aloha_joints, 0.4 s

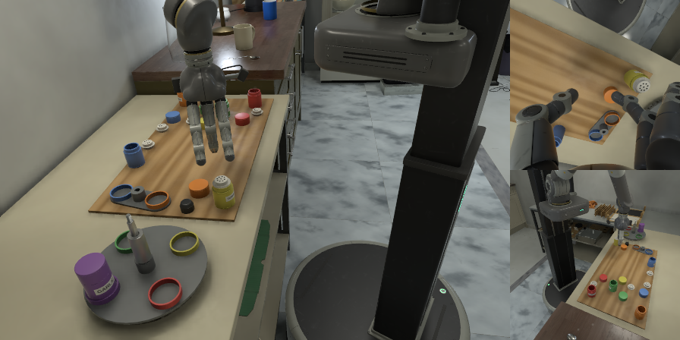R joints 0 47 46 128 -76 40 -50, 366 269 127, -1 1 -100, -71 70 1, 59, tips 0 -42 176, 30 123 159, 0 40 178, -30 124 157. Torso joints 909. Base. Camera -182 800 533, 52 -64 -56, -81 -58 -8
[0.005, 0.823, 0.798, 2.228, -1.323, 0.695, -0.870, 0.39, 0.000, -0.042, 0.176, 0.030, 0.123, 0.159, 0.000, 0.040, 0.178, -0.030, 0.124, 0.157, 0.909, 0.000, 0.000, 0.000]

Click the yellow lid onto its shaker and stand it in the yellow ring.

[0.190, 0.856, 0.758, 2.149, -1.296, 0.711, -1.154, 0.39, 0.000, -0.043, 0.176, 0.030, 0.125, 0.157, 0.000, 0.040, 0.178, -0.030, 0.124, 0.158, 0.910, 0.000, 0.000, 0.000]
